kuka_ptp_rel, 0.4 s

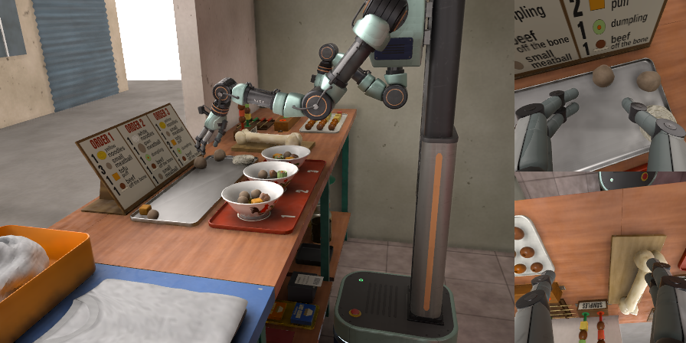R joints -11 -4 140 -4 -115 -91, 363 -232 997, 24 0 -97, 3 100 0, 126, tips 0 -75 146, 12 74 147, -12 74 147. L joints 31 0 72 9 -78 73, 673 199 941, 42 -15 -90, -30 -95 3, 61, tips 0 40 145, 12 -39 146, -12 -39 147. Torso joints 821. Base. Camera 7 1610 1380, 31 -89 -33, -95 -31 -5

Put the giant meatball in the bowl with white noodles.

R: PTP_REL {A1 -0.10, A2 -0.01, A3 0.13, A4 -0.01, A5 0.00, A6 -0.01}
L: PTP_REL {A1 7.17, A2 -1.49, A3 -16.24, A4 0.88, A5 11.48, A6 -4.82}
L: GRIP(62.0)
